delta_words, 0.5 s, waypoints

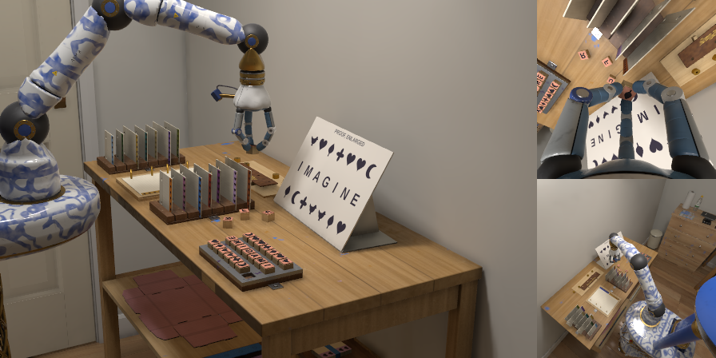R -40 509 1838, -1 100 -1, 73 1 68, 19, tips 0 -15 145, 16 9 145, -16 9 146. Base. Camera 679, 0 31 95, 100 0 0

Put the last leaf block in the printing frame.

R away 1 close 15t500503499i488497495m512498495 B500420501
